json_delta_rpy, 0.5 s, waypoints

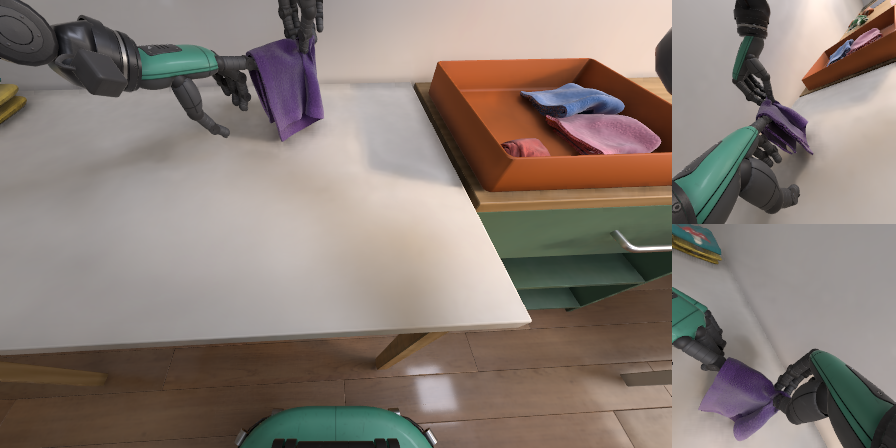R 721 58 946, 8 6 -99, 78 62 10, 3, tips 15 38 124, 23 55 126, 4 57 125, -13 49 122, -27 50 110. L 623 168 869, 26 -23 -94, -71 61 -35, 75, tips 15 -19 124, 27 -144 97, 4 -74 125, -13 -75 122, -28 -77 109. Base. Head 0 32. Camera 246 0 1084, 59 0 -81, 0 -100 0

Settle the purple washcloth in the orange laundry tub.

{"right": {"position": {"x": 0.1, "y": -0.7, "z": -28.9}, "grip": 0.00, "thumb": {"thumb_x": 4.1, "thumb_y": 35.2, "thumb_z": -18.2}, "index": {"index_x": -3.6, "index_y": -22.2, "index_z": -10.2}, "middle": {"middle_x": 0.5, "middle_y": -10.9, "middle_z": -5.5}, "ring": {"ring_x": 0.2, "ring_y": 0.2, "ring_z": -0.3}, "little": {"little_x": 0.0, "little_y": 0.1, "little_z": 0.0}}, "left": {"position": {"x": 0.1, "y": -0.1, "z": -29.7}, "rotation": {"roll": 0.0, "pitch": 0.4, "yaw": 0.0}, "grip": 0.77, "thumb": {"thumb_x": 0.0, "thumb_y": 0.1, "thumb_z": 0.1}, "index": {"index_x": 0.0, "index_y": 0.4, "index_z": 0.4}, "middle": {"middle_x": -0.2, "middle_y": 0.1, "middle_z": 0.0}, "ring": {"ring_x": 0.0, "ring_y": -0.1, "ring_z": 0.0}, "little": {"little_x": 0.1, "little_y": 0.4, "little_z": 0.0}}}
